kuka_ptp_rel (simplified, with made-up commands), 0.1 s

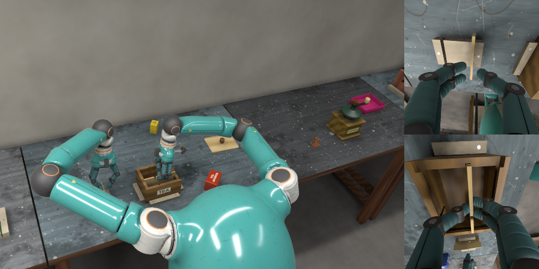R joints 102 36 -60 100 -87 92 87, 429 45 83, -9 18 -98, -100 1 9, 0, tips 0 -9 144, 12 7 146, -12 7 146. L joints 116 77 -89 106 -70 91 -39, 453 259 93, -19 6 -98, -2 -100 -6, 17, tips 0 18 145, 12 -17 147, -12 -17 146. Torso joints 412. Base. Camera -531 525 1227, 63 -43 -65, -46 -88 12

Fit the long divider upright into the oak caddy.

R: PTP_REL {A1 -0.24, A2 -0.03, A3 -0.16, A4 0.05, A5 -0.25, A6 -0.20, A7 -0.05}
L: PTP_REL {A1 -0.27, A2 0.01, A3 -0.07, A4 0.17, A5 -0.21, A6 -0.29, A7 0.07}
L: GRIP(18.0)
